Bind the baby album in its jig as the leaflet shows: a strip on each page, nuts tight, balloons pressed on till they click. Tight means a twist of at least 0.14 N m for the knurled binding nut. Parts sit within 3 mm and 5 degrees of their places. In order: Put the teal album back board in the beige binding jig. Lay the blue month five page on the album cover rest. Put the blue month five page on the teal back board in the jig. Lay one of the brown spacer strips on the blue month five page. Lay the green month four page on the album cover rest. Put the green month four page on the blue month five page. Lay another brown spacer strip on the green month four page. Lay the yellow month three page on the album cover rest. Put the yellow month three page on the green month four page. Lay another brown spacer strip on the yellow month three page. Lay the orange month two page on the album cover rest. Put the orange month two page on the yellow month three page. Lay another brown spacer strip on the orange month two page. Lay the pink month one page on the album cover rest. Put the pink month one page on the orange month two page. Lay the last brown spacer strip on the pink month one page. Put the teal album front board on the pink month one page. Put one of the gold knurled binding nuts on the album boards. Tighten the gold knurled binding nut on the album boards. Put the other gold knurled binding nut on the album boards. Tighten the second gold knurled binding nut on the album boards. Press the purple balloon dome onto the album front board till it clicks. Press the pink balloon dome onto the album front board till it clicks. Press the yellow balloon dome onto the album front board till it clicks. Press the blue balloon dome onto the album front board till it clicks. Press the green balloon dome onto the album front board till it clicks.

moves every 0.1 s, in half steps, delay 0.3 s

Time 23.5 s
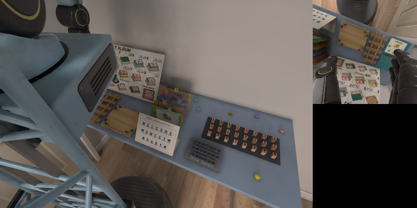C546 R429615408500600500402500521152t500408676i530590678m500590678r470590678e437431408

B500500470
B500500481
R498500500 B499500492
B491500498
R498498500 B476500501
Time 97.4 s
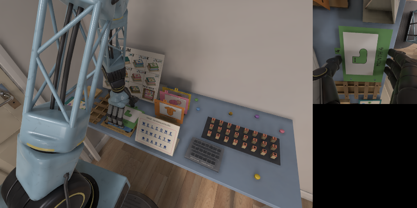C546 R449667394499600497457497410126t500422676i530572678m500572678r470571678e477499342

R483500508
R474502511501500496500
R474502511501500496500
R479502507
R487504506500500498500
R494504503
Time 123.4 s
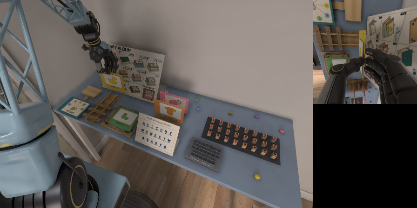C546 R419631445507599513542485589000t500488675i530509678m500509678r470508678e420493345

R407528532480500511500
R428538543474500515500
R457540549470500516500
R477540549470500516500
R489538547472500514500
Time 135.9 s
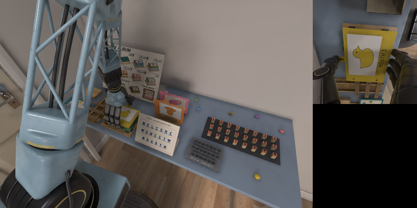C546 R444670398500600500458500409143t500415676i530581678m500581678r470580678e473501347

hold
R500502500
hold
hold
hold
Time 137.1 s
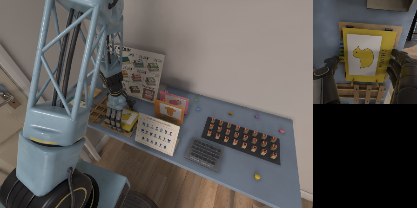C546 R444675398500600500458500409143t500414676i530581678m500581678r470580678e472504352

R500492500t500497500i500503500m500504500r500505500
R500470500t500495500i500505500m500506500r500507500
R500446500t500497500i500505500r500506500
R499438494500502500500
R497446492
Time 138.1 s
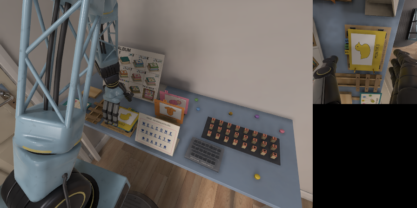C546 R444661397500600501457501410152t500409676i530589678m500589678r470589678e472495340

Ri500506498r500506498
Rt500499500i500515493m500501500r500514494
Ri500525487r500523488
Rt500499500i500528482m500501500r500524486
Rt500499500i500519487r500520487
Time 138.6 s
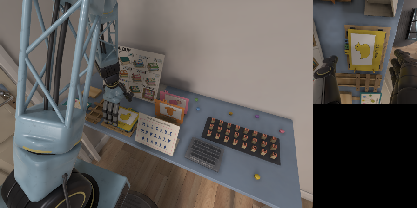C546 R444661397500600500457500410152t500409676i530595676m500589678r470595676e472495340

Ri500512491r500514489
hold
hold
R480500515t500502500m500497500r500502499
R459502531t500505500m500494500
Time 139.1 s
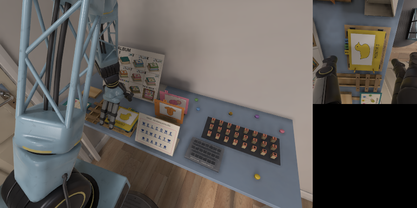C546 R444661397500600500457500410152t500407676i530624657m500590678r470623658e472495340

R448504539t500508500m500491500
R446502539t500510500m500490500
R446502541t500511499m500490500
R444504543t500509499m500490500
R444504543t500507500m500490500
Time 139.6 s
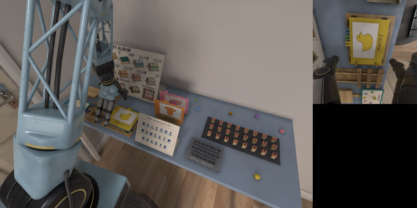C546 R434662404500600500457500410141t500415676i530625657m500580678r470625657e468498346

R444502541t500506500m500489500
R446506541t500507500m500489500
R448510537t500508500m500489500
R458514529t500508500m500489500
R467514520t500508500m500488500
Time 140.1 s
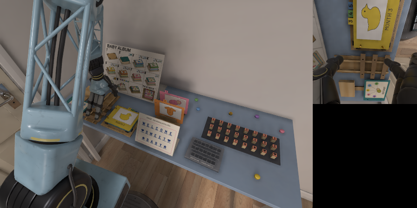C546 R419663415500600500457500410114t500427676i530625657m500564678r470625657e462504356

R476516515t500508500m500488499
R476518513t500509500m500488494
R478520511t500509500m500489489
R479520509t500510500m500489485
R487512506t500510500m500490488
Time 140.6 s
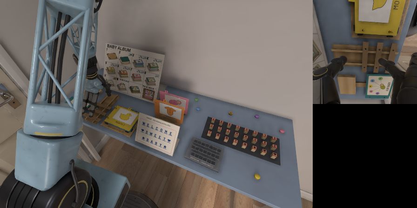C546 R410667421500600500457500410084t500438676i530625657m500546676r470625657e457509364

Rt500509498m500490493
Rt500510493m500490497
Rt500510488m500494499
Rt500511485m500495500
Rt500510487m500495500
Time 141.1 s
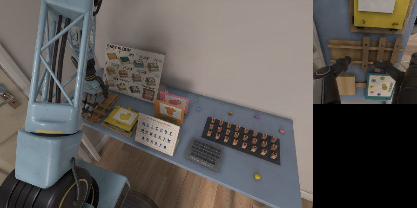C546 R407670422500600500457500410053t500452674i530625657m500529660r470625657e455511366

Rt500510492m500496500
Rt500508497
Rt500506500
Rt500505501
R500504500t500501501
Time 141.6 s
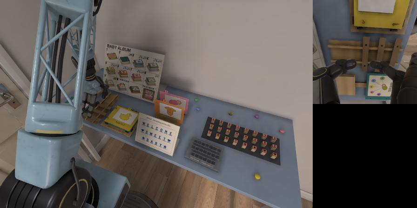C546 R407670422500600500457500410030t500468657i530625657m500522660r470625657e455511366

R500522498495500503500t500502500i500498502m500497499r500498501
R501542496491500505500t500501500i500499500m500500501r500499500
R502544498494500503500m500499500r500501499
R502534500498500502500t500503499i500499501m500498499r500502498
R500516498t500503500i500503497m500501500r500505496
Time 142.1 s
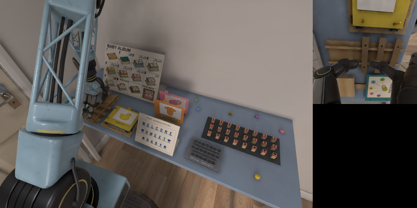C546 R407675422498600497457496410025t500472658i530624658m500521660r470621660e457515370

Ri500504497r500505496
R500500500500500500500i500504496
Rr500503497
R500500500t500502500i500502498m500498500r500501499
Rt500505500m500495500
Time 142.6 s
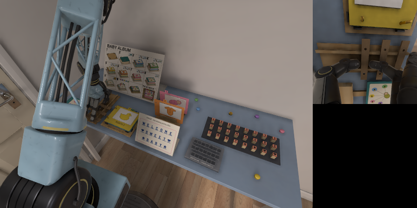C546 R407679422497600496457495410023t500475658i530623659m500522660r470624658e457519373

Rt500505500
Rt500504500m500495500
Rt500504500m500495500
Rm500495500
Rt500499499m500499499
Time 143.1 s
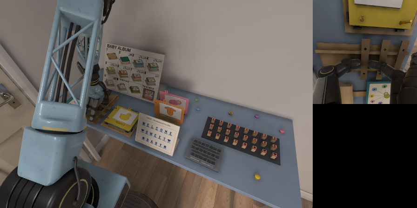C546 R407679422497600496457495410014t500480658i530625657m500517660r470625657e457519373

Rt500500498i500496503m500498498r500496503
Ri500494505r500495505
Rt500502499i500494505m500497499r500494505
Ri500495504r500495504
hold
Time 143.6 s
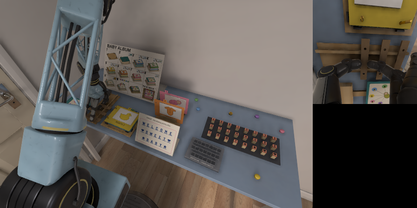C546 R407679422497600496457495410013t500479658i530621659m500515660r470622659e457519373

Ri500497502r500497502
R500496500
R500474500
R502452498500504500500
R507442493500516500500
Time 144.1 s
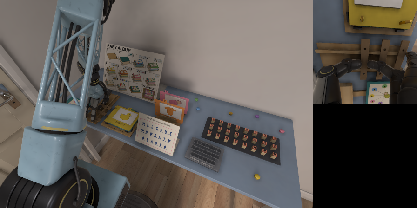C546 R407679422497600496457495410012t500480658i530616664m500516660r470616664e457519372

R510446489500532500500
R514466484500550498500
R521488477501564496500
R522500475499570496500
R524502475500574498500
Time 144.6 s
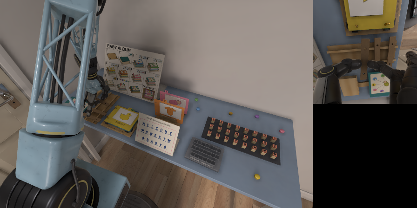C546 R409667420497600497437496422012t500480658i530615664m500516660r470616664e457509363

R524504473500574498500
R524502473501574496500
R524502473501574496500
R524502473501572496500
R524502475501568496500
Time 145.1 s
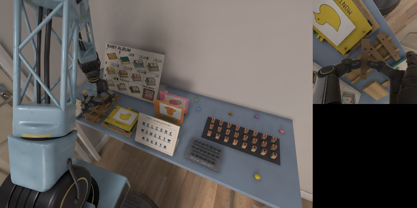C546 R415667413498600499402498480012t500480658i530615664m500516660r470616664e448502358

R519502478501562496500
R515502482500546498500
R512502486500526498500
R512500489500512498500
R507500491
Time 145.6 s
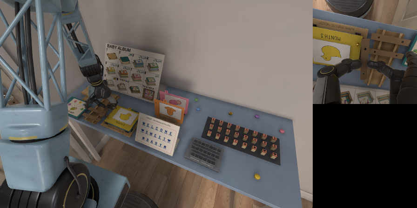C546 R421668406500600500408500538012t500480658i530615664m500516660r470616664e440498353

hold
hold
hold
hold
hold
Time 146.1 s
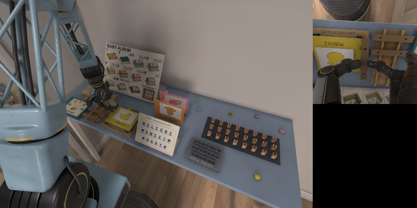C546 R422668405501600500410501543012t500480658i530615664m500516660r470616664e439497353

R508502499500500502500t500501500
R516504498i500501500r500501500
R518504498i500502499r500501499
R514504498m500498499r500501499
R508504499500502500500i500501499r500501499
R506506501i500502499r500502498
R502508500r500502498
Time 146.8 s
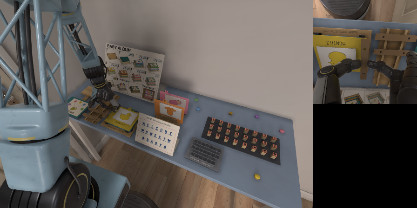C546 R425669405500600500410500543012t500479658i530617663m500515660r470616664e442498353

R500512500i500501499
R500514500i500501499r500502499
R500514500
R500512500i500501499
R500510500
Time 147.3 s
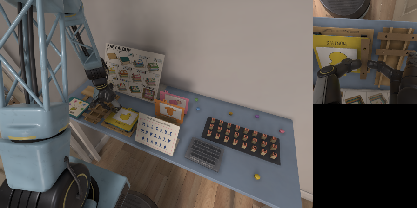C546 R426671405500600500410500544012t500479658i530619662m500515660r470619661e442499355

hold
hold
hold
hold
R500510500
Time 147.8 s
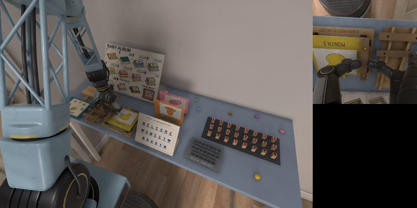C546 R426674405500600500410500544012t500479658i530620661m500515660r470620661e441501357

R500516500m500499500
R500512500t500501500
R500502498t500499500m500501500
R500496498
R500496500t500498500m500502500
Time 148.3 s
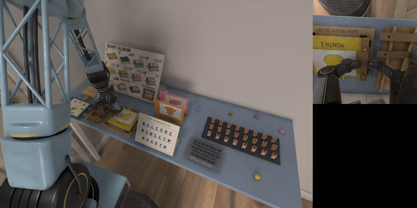C546 R426676405500600500410500544012t500480658i530620661m500515660r470620661e441502358

R500496500t500496500i500502498m500505500r500502498e496496497
R500492500t500496500i500503497m500506500r500503497e497494494
R502466498i500504497r500504497e506478473
R508442497m500503500r500503497e513464451
R519434493i500502499r500502498e518460444
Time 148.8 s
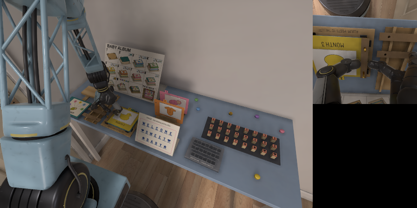C546 R426675405500600500410500544020t500476658i530621660m500520660r470621660e441501358

R525446491e521466450
R519468495e516480470
Ri500501499e507494491
Ri500502498
hold
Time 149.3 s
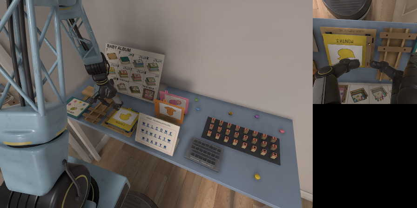C546 R431661403500600501410499544024t500475658i530623658m500522660r470624657e445493346

hold
Rt500493508i500498502m500508507r500496504
Rt500475518i500490508m500529518r500485512
Rt500451520i500480514m500546519r500474518
Rt500445511i500473516m500552510r500474516
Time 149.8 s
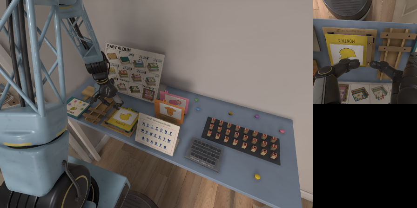C546 R431661403500600500410500544027t500473660i530622659m500524662r470624657e445493346

Ri500480510r500479511
Rt500475496m500518498
Ri500499499m500511498
Ri500500499
R502496498t500499499i500498500m500500499r500498500
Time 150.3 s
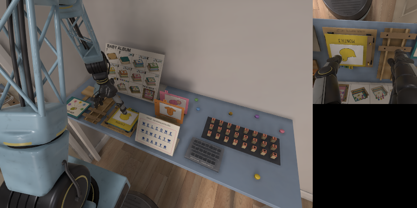C546 R431661403500600500410500544146t500414678i530590679m500583680r470592678e445493346

R514476498t500504500i500494500m500493500r500494500
R529452498t500508500i500492500m500490500r500492500
R543430496500502502500t500510499i500491499m500490499r500490499
R553418495500506502500t500510499i500490499m500490499r500490499
R559420496500516500500t500508499i500490499m500490499r500490499
